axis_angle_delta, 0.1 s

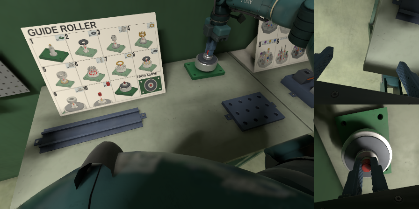R 595 -416 105, 0 0 -100, -100 0 0, 15. L 299 353 146, 0 0 -100, 0 -100 0, 110. Base. Head -17 52. Camera 101 -22 466, 59 -18 -78, -29 -96 0

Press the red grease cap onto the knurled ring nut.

right position: 0.1 0.0 -0.9; rotation: 0.54 -0.83 0.11 0.1; gripper: 0.9
left position: 0.0 0.0 0.0
base: 0.0 0.0 0.0
